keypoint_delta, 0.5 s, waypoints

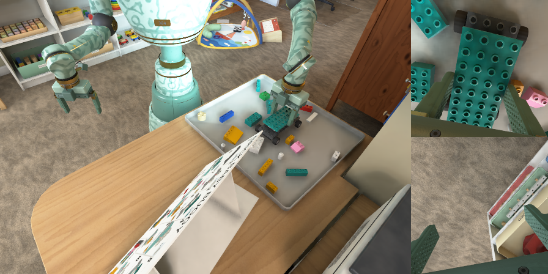R -452 620 695, 0 100 0, 100 0 -2, 110. L 276 592 638, 0 100 0, 65 0 -76, 63. Base. Camera 1440, 1 74 67, 100 -1 0

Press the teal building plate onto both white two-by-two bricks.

R501500499500500500500500500 L501516501492501511507500494 B500500500
